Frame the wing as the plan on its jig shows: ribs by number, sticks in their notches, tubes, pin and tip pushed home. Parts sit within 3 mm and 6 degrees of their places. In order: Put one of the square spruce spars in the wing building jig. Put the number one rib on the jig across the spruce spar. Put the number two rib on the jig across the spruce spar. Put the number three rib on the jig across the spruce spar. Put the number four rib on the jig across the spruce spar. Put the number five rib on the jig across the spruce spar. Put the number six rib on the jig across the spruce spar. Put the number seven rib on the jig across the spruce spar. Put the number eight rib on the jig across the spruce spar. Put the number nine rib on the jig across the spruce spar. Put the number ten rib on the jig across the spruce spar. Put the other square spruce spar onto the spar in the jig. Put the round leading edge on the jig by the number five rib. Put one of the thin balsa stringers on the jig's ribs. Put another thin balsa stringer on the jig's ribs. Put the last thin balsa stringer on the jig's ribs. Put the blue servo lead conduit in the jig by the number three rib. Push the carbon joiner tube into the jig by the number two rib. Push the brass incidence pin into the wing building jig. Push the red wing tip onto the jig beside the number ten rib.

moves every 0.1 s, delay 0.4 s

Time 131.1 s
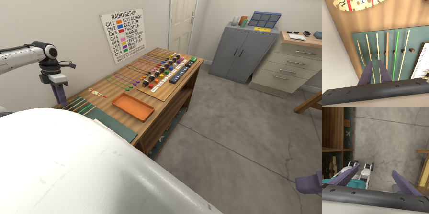C549 R577562242500600500583500444128e618508180 L361610349479594472586504449025e378534294 E534549

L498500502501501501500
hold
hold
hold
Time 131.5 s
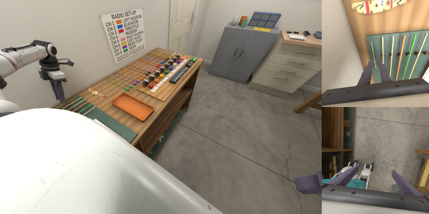C549 R577562242500600500583500444128e618508180 L354611357478594473586505449025e384537303 E534549

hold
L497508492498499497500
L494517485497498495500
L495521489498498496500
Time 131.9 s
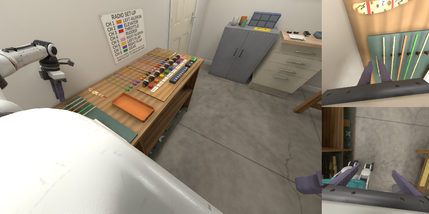C549 R577562242500600500583500444128e618508180 L353611358477594474586507449025e384537303 E534549

L498520495
L500514499
L500506500
L500502500
